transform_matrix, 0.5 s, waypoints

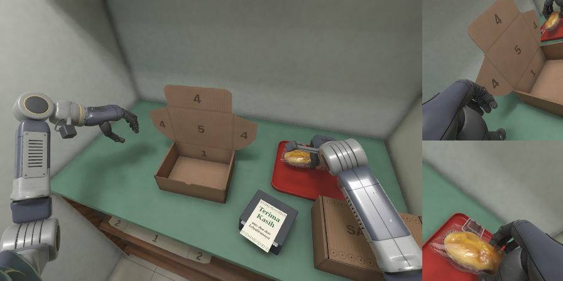R 690 -134 896, 21 0 -98, 98 2 21, 46, tips 16 16 124, 21 76 125, 4 78 125, -13 74 122, -28 74 110. L 506 437 1001, 22 -11 -97, -86 44 -25, 36, tips 15 -21 124, 21 -72 126, 4 -72 126, -13 -73 121, -27 -75 109. Base. Camera 180 -17 1411, 65 31 -69, 38 -92 -6
right matrix: -0.020 0.978 0.208 0.690 1.000 0.020 0.002 -0.134 -0.002 0.208 -0.978 0.896; gripper: 0.046; thumb: 0.016 0.016 0.124; index: 0.021 0.076 0.125; middle: 0.004 0.078 0.125; ring: -0.013 0.074 0.122; little: -0.028 0.074 0.110
left matrix: -0.455 -0.862 0.223 0.506 -0.891 0.440 -0.114 0.437 0.000 -0.250 -0.968 1.001; gripper: 0.036; thumb: 0.015 -0.021 0.124; index: 0.021 -0.072 0.126; middle: 0.004 -0.072 0.126; ring: -0.013 -0.073 0.121; little: -0.027 -0.075 0.109
base: 0.000 0.000 0.000

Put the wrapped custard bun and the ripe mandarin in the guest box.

right matrix: -0.005 0.978 0.210 0.690 1.000 0.006 -0.004 -0.134 -0.005 0.210 -0.978 0.931; gripper: 0.032; thumb: 0.016 0.022 0.123; index: 0.021 0.074 0.125; middle: 0.004 0.077 0.125; ring: -0.013 0.072 0.122; little: -0.028 0.075 0.110
left matrix: -0.446 -0.866 0.225 0.506 -0.895 0.430 -0.118 0.437 0.006 -0.254 -0.967 1.001; gripper: 0.037; thumb: 0.015 -0.022 0.124; index: 0.021 -0.073 0.126; ring: -0.013 -0.072 0.121; little: -0.027 -0.074 0.109
